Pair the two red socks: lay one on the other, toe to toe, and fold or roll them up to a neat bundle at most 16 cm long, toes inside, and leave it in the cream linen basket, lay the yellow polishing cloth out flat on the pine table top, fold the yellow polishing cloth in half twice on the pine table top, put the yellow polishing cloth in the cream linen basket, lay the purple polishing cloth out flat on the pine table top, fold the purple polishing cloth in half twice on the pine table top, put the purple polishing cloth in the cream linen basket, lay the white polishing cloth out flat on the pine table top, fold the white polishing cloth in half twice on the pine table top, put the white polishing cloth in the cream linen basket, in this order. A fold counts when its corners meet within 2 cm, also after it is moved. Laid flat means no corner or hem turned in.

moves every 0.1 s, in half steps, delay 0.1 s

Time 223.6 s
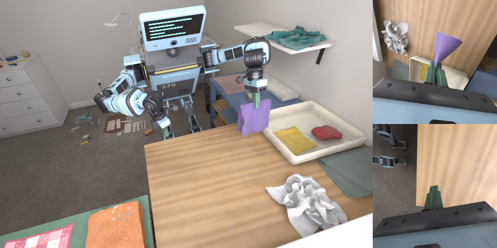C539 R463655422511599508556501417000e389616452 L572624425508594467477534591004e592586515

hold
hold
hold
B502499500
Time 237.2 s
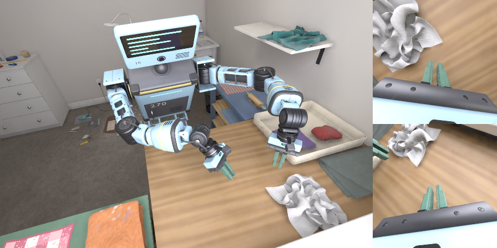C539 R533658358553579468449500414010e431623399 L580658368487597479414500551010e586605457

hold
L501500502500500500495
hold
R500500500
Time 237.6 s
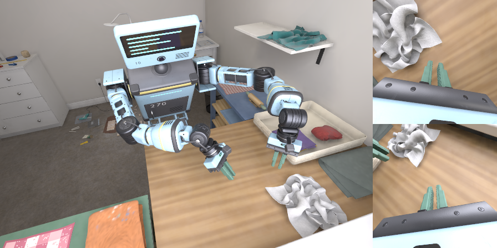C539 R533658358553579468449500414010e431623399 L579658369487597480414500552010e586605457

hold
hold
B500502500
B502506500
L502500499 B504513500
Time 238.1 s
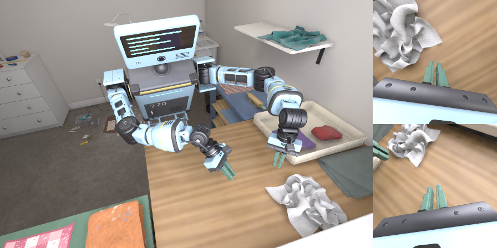C539 R533658358553579469449500414010e431623399 L580658369487597479414500552007e586605457

B506520500
B508525500
B510529500
B511532500
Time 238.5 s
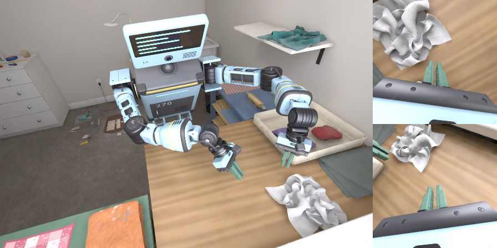C539 R543658357553579469449500414010e439623399 L589658368487597479414500552007e594605456

B512534500
B512534500
B511533500
B510531500
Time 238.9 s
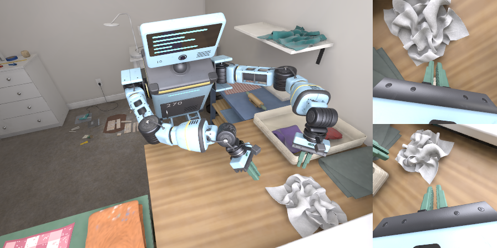C539 R558658356553579469449500414010e454623397 L605658367487597479414500552007e609605455

B509527500
B507522500
B505516500
B503509500
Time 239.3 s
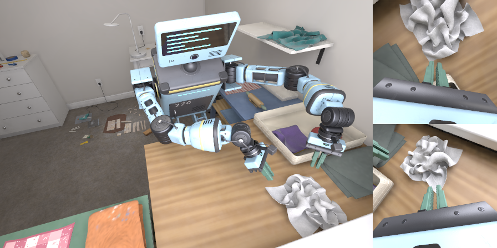C539 R570658355553579469449500414010e467623396 L617658366487597480414499552007e622605454

hold
hold
hold
hold
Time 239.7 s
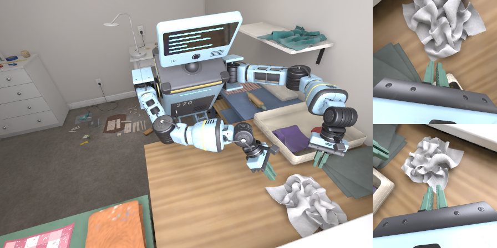C539 R571658355553579468449500414010e469623396 L618658366487597479414500552007e624605454

hold
R505520497 L498520494
R510540491 L494540487
R515562488 L491562482
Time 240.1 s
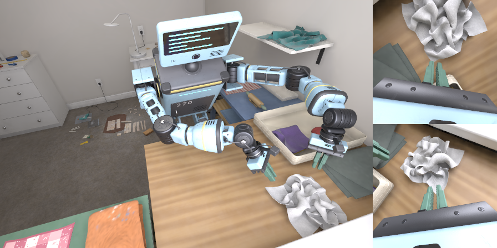C539 R572661354553579469449500414010e470624397 L618661365487597479414500552007e624606454

R517570487 L490570478
R514562490 L494562485
R509544495 L495544491
R506534498 L497534495
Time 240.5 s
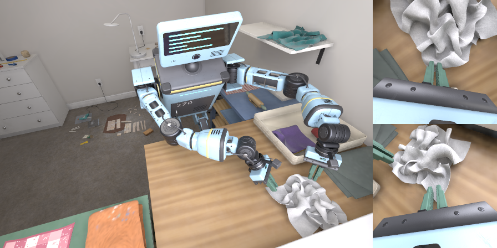C539 R575674352553579469449500414010e475630400 L616674361487597480414499552007e621612449

R503528497 L497528497e495504495
R501518498 L499518498e497502497
R500508500500500500497
hold
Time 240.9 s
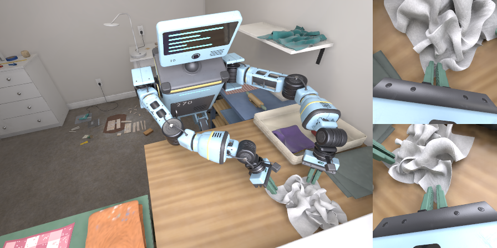C539 R576678352553578468449500414009e477632402 L616678361487597479414500552007e620614448

R499508498501502502506
hold
hold
hold
R476508496503500503500 L487508499
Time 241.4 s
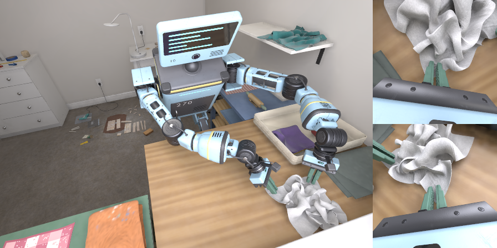C539 R576678352553578468448500414008e477632402 L616678361487597479414500552007e620614448

R451508495504500507500e452502476 L475508500
R431508492505500509500e438500469 L467508501
R426508493506500509500e434500470 L465508499
R426508495506500509500 L465508499500500500500
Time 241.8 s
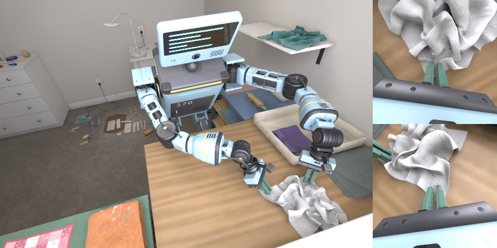C539 R567678351551580469449500414008e468633397 L612678361488597479414500551007e620614448

R426508495505500509500 L463508500
R424508496505500509500 L462508504
R421508501507500511500 L457508510
R420508509508500512500 L453508519502500499500
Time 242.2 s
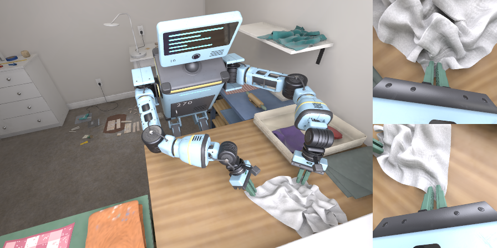C539 R552678351547584472449500414008e454633393 L604678361488597479414501551007e620613448

R418508518508500514500e435492489 L448508529
R417508529508500514500e433490491 L443508542504500499500e512486515
R415508539510500516500e434492493 L440508554e513484519
R418508549510500516500 L436508563504500499500
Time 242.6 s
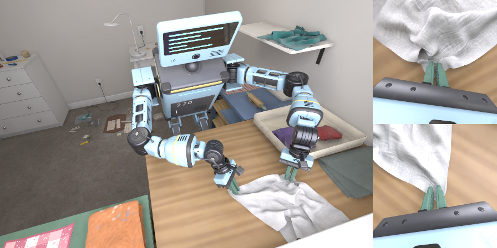C539 R535678355540589476449500414008e440632391 L593678367489597479414501551007e622611450

R421508554510500516500 L435508567506500498500
R424510558509500516500 L438508569
R425510562509500516500 L438508571504500501500e510494516
R429510567510500516500 L439508574506500500500e508490512
